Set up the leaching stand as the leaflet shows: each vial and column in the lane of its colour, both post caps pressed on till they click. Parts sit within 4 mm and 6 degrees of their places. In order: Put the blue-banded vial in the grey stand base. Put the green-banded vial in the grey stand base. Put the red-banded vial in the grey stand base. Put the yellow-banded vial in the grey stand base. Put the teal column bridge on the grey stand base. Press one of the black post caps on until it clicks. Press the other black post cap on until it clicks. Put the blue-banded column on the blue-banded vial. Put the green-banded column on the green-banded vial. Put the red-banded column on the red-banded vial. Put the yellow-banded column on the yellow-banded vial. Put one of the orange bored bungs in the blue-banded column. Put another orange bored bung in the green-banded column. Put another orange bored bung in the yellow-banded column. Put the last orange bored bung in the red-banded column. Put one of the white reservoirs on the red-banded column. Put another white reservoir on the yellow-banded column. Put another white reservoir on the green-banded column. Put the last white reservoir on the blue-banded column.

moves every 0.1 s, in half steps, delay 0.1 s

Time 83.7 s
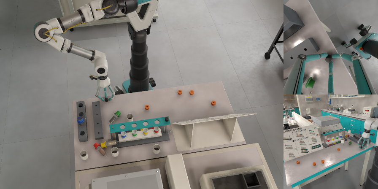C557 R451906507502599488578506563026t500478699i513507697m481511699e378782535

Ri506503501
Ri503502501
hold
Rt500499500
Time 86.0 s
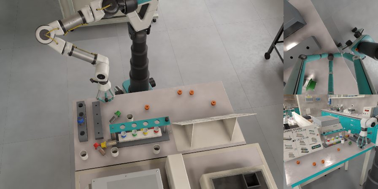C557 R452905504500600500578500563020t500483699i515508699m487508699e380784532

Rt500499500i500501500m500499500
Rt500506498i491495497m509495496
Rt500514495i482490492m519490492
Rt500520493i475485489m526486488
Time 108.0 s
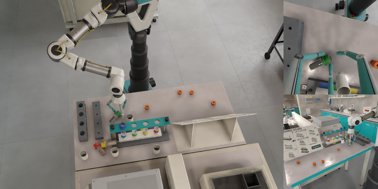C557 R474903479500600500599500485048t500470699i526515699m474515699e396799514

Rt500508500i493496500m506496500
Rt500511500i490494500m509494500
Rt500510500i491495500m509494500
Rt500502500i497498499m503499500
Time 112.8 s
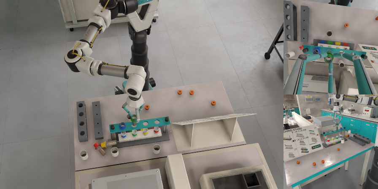C557 R500847439500600503597501475026t500480700i514508699m481511699e426788491

R501520504e498510501
R501526504e497512503
R501534504e497514503
R500538503
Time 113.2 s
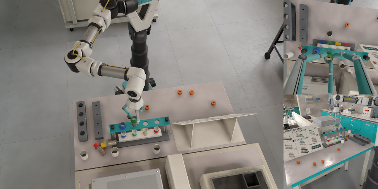C557 R500851439500600503597501475026t500480700i514508699m481511699e426790491

R500542503
R501542502
R503538503
R501532504
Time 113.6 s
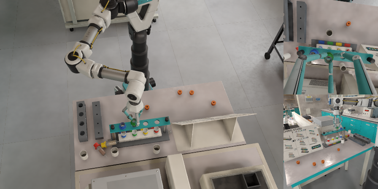C557 R500859439500600503597501475026t500480700i514508699m481511699e425792491

R501524504
R501518504
R500510503
hold
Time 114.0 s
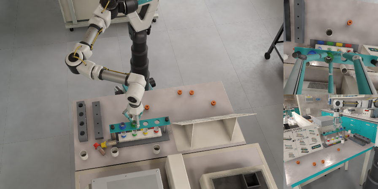C557 R500863439500600503597501475026t500480700i514508699m481511699e425794492

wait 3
Rm501497500
Rt500501500m500499500
Rt500499500m499500500
Rt500498500i501501500m499501500
Rt500498500i502501500m498501500
Rt500497500i503502500m498501500
Rt500494500i507504500m495502500
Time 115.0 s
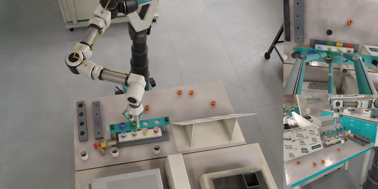C557 R499864439500600503597501475030t500477700i516509699m479512700e425794492

Ri508504501
Rm498501500
hold
Ri501501500
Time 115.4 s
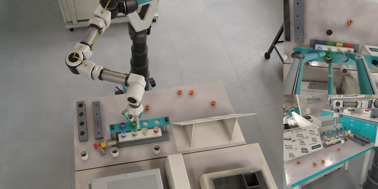C557 R499864439500600503597501475043t500472700i524514700m476514700e425794492

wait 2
R503474503
R503446503
R501410502500502500500
R497388503498506501500
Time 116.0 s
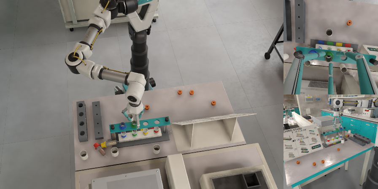C557 R500857439500600503597501474043t500472700i524514700m476514700e425792491

R484384500497520503500e495456497
R468400496495538504500e486460502
R451438492494560505500e474472509
R438478490492574507500e460486518
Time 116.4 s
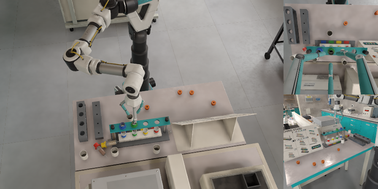C557 R495841438499600500590501457043t500472700i524514700m476514700e423785491

R431512488490582506500e456500522
R430528486488584508500
R430534486488586508500
R431538488488586508500
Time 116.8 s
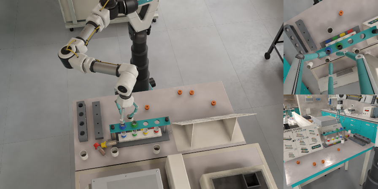C557 R483844435494600496561501421043t500472700i524514700m476514700e417786495

R430538486490586506500
R430538486490586506500
R429538485492586509500
R430540483494586511500
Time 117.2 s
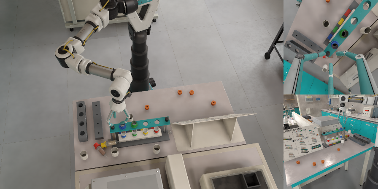C557 R471851432488599495516497401043t500472700i524514700m476514700e413788498

R429540482498586513500
R431540481500586513500e509512498
R429538482502586514500e515506493
R432538482502584514500e519512492
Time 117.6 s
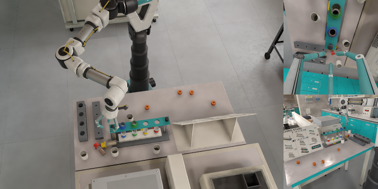C557 R459858429480598504467497406043t500472700i524514700m476514700e414790497

R431538481502584514500e522512489
R429542482502584514500
R429556482500584513500
R433576484500578513500
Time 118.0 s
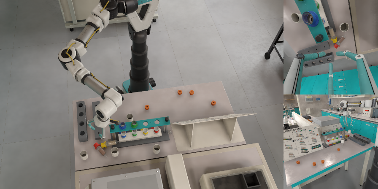C557 R447865426478596516427494432043t500472700i524514700m476514700e417792496

R447600487501562510500
R465616493501542507500
R480610499498522504500
R491592502
